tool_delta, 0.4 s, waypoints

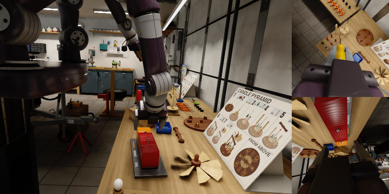R 22 250 626, -8 81 58, -99 0 -14, 84. L -17 5 1089, 47 78 40, 65 0 -76, 27. Base. Camera 386, 1 22 98, 100 -5 0

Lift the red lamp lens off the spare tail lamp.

R506500508500500500500 L500499498500500500473 B500500500
